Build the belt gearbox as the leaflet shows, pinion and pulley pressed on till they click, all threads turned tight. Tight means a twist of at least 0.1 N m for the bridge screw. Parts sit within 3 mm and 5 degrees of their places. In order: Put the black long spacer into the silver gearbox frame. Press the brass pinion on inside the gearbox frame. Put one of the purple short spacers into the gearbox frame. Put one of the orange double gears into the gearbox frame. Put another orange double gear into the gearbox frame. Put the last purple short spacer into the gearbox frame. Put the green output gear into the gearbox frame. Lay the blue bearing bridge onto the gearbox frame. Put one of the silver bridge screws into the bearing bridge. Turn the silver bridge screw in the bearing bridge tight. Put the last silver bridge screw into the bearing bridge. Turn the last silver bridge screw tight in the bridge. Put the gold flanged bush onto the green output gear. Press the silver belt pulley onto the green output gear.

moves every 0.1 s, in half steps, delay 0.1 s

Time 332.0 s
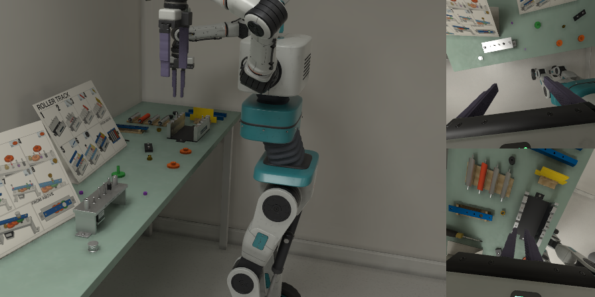C520 R455642802500600500600500494020e528568822 L468579618500600500527500596128e528534578

Le522476521
hold
hold
hold
hold
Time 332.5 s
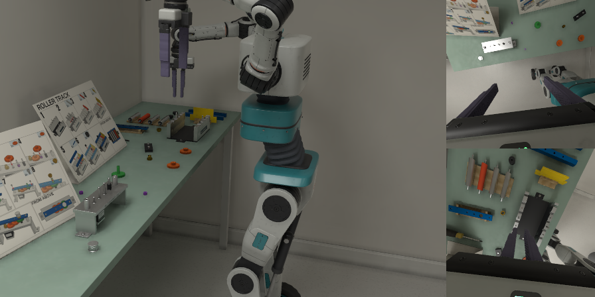C520 R455642802500600500600500494020e528568822 L468579617500600500527500596128e532529582

hold
Le492508493
hold
hold
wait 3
Le492508493
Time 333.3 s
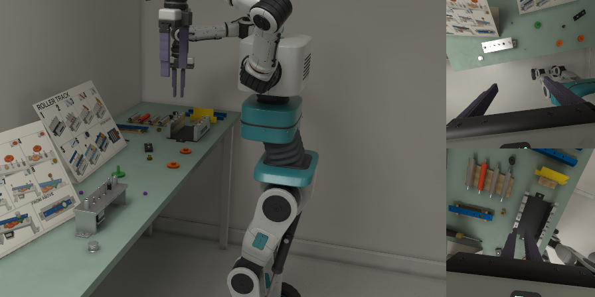C520 R455642802500600500600500494020e528568822 L469579618500600500527500596128e531530581

hold
hold
hold
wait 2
Le492508493
hold
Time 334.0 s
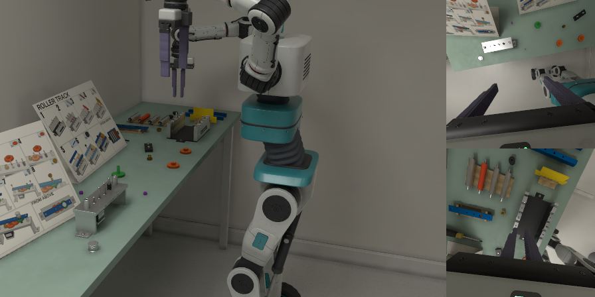C520 R455642802500600500600500494020e528568822 L469579618500600500527500596128e530531580

hold
hold
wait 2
Le495506496
hold
hold
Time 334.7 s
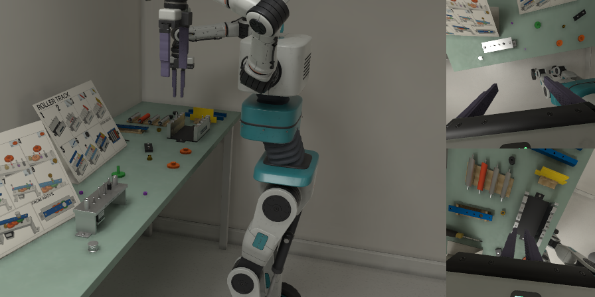C520 R455643802500600500600500494020e527568822 L469579618500600500527500596128e529533578

hold
hold
Le495506496
hold
hold
hold
